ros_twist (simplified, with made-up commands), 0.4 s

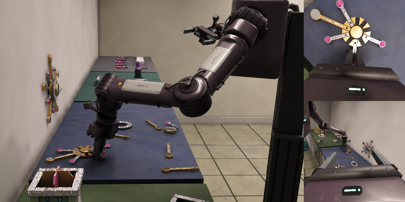R 329 -345 398, 40 91 -7, 85 -35 39, 110. L 544 300 31, 28 -9 -95, -32 -95 0, 10. Base. Camera 36 1344 539, 28 -92 -27, -96 -29 3

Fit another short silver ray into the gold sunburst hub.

right_twist: {linear: {x: 0.000, y: 0.000, z: 0.000}, angular: {x: 0.00, y: 0.00, z: 0.00}}
right_gripper: {position: 0.110}
left_twist: {linear: {x: 0.000, y: -0.002, z: -0.024}, angular: {x: 0.00, y: 0.00, z: 0.00}}
left_gripper: {position: 0.000}
cmd_vel: {linear: {x: 0.000, y: 0.000}, angular: {z: 0.000}}
